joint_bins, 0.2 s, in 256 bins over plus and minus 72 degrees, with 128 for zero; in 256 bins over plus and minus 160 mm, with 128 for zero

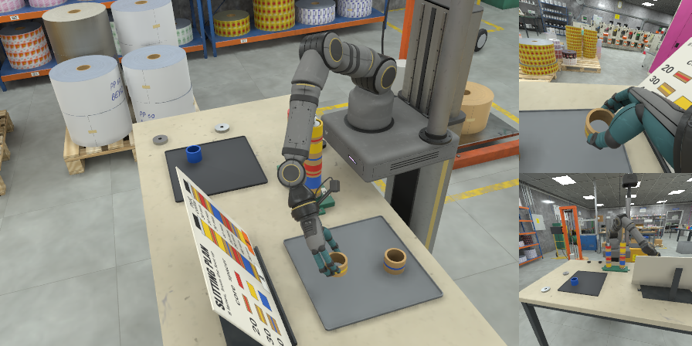R joints -18 54 24 87 57 29 -63, 395 424 876, -47 33 -82, 56 83 1, 42, tips 12 10 104, 18 64 105, 3 65 105. Torso joints 570. Base. Camera 763 1042 1646, -25 -77 -59, -94 35 -5

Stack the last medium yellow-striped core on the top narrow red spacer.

137 115 128 139 127 137 126 85 128 128 128 128 128 128 128 128 128 128 128 128 128
